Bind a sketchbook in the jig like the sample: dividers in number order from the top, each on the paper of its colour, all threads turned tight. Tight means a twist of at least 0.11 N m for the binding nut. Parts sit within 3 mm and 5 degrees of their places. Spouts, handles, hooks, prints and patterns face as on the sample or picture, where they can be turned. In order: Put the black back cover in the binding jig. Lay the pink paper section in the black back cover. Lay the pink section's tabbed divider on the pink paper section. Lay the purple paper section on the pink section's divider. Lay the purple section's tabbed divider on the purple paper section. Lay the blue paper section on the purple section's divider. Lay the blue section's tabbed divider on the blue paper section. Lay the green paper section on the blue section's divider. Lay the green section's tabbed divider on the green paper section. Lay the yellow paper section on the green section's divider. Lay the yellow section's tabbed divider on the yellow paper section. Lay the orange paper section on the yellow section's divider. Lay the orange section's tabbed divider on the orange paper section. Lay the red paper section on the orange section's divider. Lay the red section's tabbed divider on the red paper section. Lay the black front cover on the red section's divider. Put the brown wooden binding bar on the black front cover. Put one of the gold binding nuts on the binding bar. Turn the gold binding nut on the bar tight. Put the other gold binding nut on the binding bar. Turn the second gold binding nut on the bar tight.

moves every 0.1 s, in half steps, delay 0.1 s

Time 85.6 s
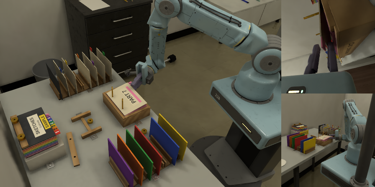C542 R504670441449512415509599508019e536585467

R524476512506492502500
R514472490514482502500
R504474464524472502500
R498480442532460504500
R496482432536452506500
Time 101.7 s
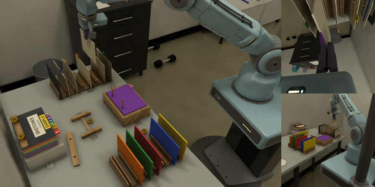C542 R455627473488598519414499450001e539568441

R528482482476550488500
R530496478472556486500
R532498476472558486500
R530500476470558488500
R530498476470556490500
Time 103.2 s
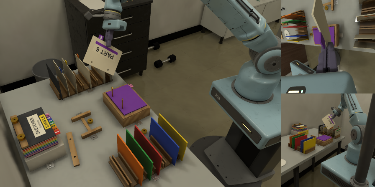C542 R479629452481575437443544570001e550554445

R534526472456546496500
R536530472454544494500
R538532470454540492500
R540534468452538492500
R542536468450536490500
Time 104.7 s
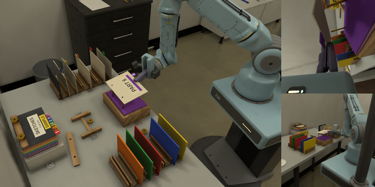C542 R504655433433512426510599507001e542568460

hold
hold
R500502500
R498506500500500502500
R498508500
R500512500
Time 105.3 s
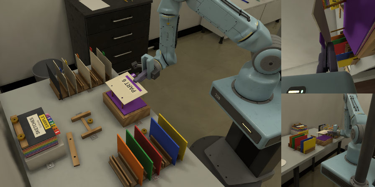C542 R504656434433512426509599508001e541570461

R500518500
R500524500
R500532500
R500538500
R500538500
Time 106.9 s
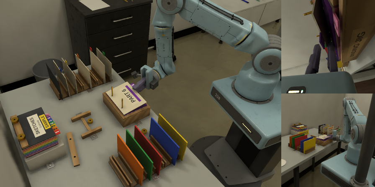C542 R504669434433512426509599508019e536582464

hold
R506500504
R514500510
R524496516
R530490520500498500500
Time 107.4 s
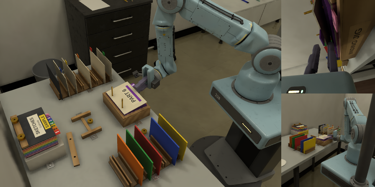C542 R507669436433512427509599509019e537582467

R530480518502494502500
R526474508506486502500
R520476490516472502500
R516484474522458502500
R514488466526448504500
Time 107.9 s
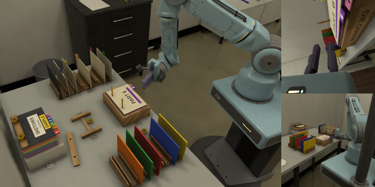C542 R514663435449520416504598520019e541573465

R514492464528442504500
R516492462528440506500
R518492460526440506500
R518492464524442506500
R516492464522440508500
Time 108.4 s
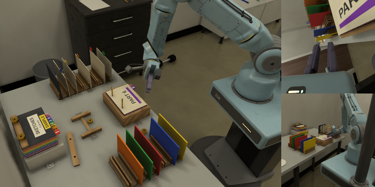C542 R518661425498542409481589541019e542565450

R516492464520438508500
R516492464518438510500
R516490464516438512500
R516490464516438512500
R514490464514438514500
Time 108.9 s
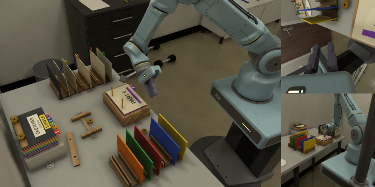C542 R523658415541559430449578535019e544561435

R512488462512438516500
R512486462510440518500
R512486458510440520500
R510488456510442524500
R510488454508444526500
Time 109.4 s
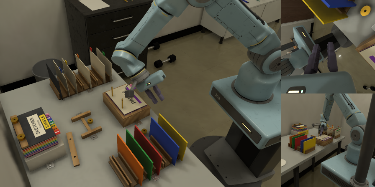C542 R526655403559574468423563505019e549556419

R508486452506446530500
R506484450506446536500
R506484446508450542500
R504484444510456544500
R502482444512460548500
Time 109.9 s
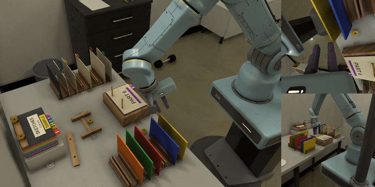C542 R528651389536593499412534467019e565546404

R502482442514464550500
R502482442516470550500
R500490448518476548500
R500510460516482538500
R502532474510490524500
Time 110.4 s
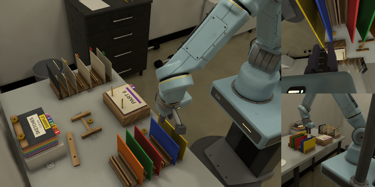C542 R528648375491598518416502446019e584540388

R500552490506496510500
R504558500
R506546506500500500500
R508528506
R506514504
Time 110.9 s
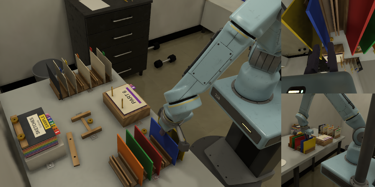C542 R529661374486597520417500445019e583546381

R504506502
hold
R500500500
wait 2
R500500500500500500481
hold
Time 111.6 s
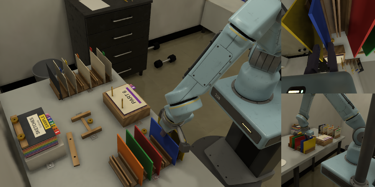C542 R530661374486597520417500445019e582547380

hold
hold
hold
hold
R500496500
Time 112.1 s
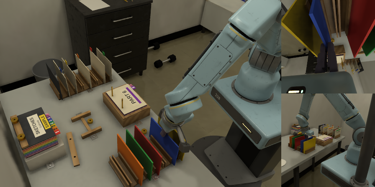C542 R530661374486597520417500445003e582547380

R500482500
R500460500
R500426500
R500396500
R500386502498504500500
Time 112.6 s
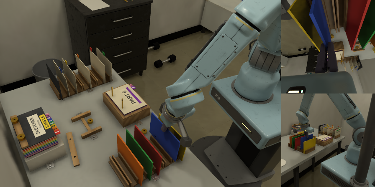C542 R530649374486597520417500444003e589539387

R498394506494508496500
R496424516486518490500
R492454526478532484500
R490478532472542480500
R488490536466546478500
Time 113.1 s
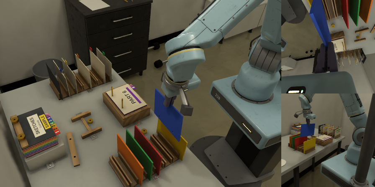C542 R529628378497600509408501461003e591531402

R488496540464548476500
R488496540464548476500
R488498538464550476500
R486500538464548476500
R484502538464548476500
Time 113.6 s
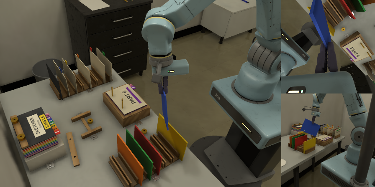C542 R526627389515594471402517503003e582531414

R484506538464548478500
R484512538464548478500
R482516538464548476500
R482520540464548476500
R482522540466548476500
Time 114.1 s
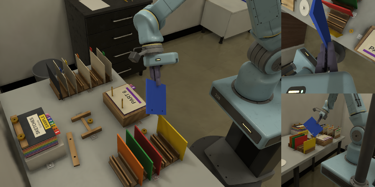C542 R521629400512574434418545535003e571535425

R482524540466548476500
R480528540464550478500
R478530542464550478500
R478532544464548476500
R478532544464548476500
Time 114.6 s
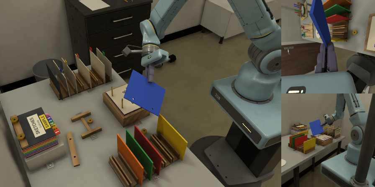C542 R515637411489547412452575546003e557545438

R478532544466548478500
R478532544466548478500
R478532546464548476500
R478534548464548476500
R478534548466548478500
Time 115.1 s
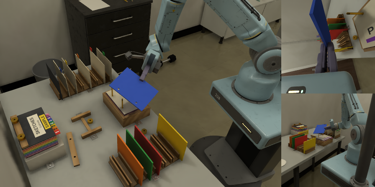C542 R508646424455522413490595530003e546559451

R482532540470542480500
R486530532476532484500
R490526520486520492500
R496518508494508498500
R500510502
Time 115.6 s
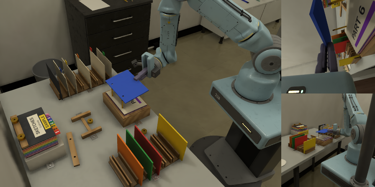C542 R504654433433512426509599508003e541568457

R500504500500500500500
hold
hold
hold
R500502500
R498506500
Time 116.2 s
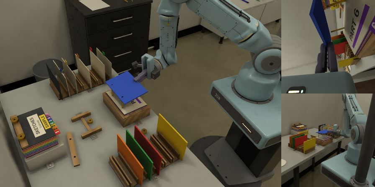C542 R504655433433512427509599508003e541569458

R498512500
R500518500
R500526500
R500536500
R500542500
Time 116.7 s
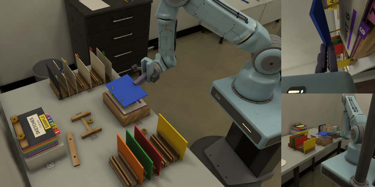C542 R504662433433512427509599508003e538575459

R500542500502500500500
R500530500
R500516500
R500506500
hold
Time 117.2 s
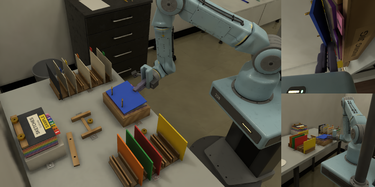C542 R504668433433513427509599509003e535582461

hold
hold
R500500500500500500513
hold
hold
hold
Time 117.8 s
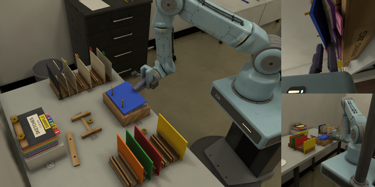C542 R504668433433513427509599509019e535582461

R504500502
R510500506
R518498514
R528494520
R530484522500498502500
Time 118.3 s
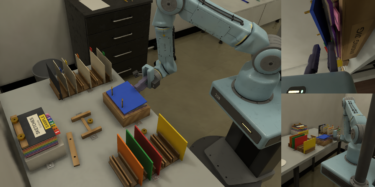C542 R507668435433513427509599509019e537581464

R520472518504492502500
R504468512510478504500
R488470504518464508500
R474476500524454512500
R470478496526446514500
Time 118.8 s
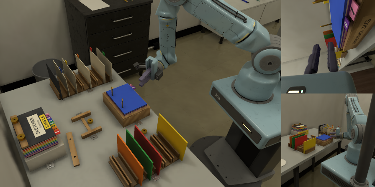C542 R509661439448518416502598520019e541572463

R468480496528444516500
R468484498528444516500
R466486498528444518500
R464490500526444520500
R464492502526444522500
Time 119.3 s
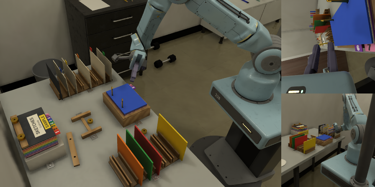C542 R500656438493538408470587538019e540570457

R464494504526444522500
R462494502526444524500
R460496504526446524500
R460494506524448526500
R456494506524448528500
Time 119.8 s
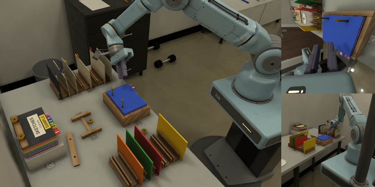C542 R491655439525559423437570534019e537574453

R452494506526448528500
R450492506528450530500
R448492508528450532500
R446492508528452532500
R440490508528456532500
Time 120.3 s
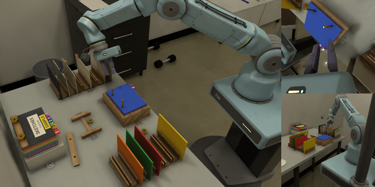C542 R476652441534586461408539506019e533580444

R436488508530456534500
R434488510532458536500
R430486510536460538500
R424484510538462538500
R414484508542464538500
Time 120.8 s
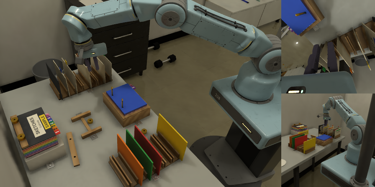C542 R458648443510599500404510474019e532583433

R410482510544468536500
R408480510548470534500
R414486510546474530500
R426498506540480524500
R448522504528486516500
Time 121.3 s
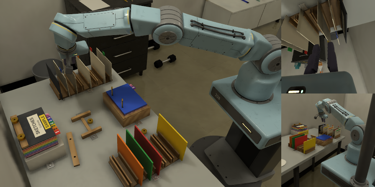C542 R434643445475589539414499448019e528598425

R472552502516492510500
R490566502
R502564504
R508552506
R510532506
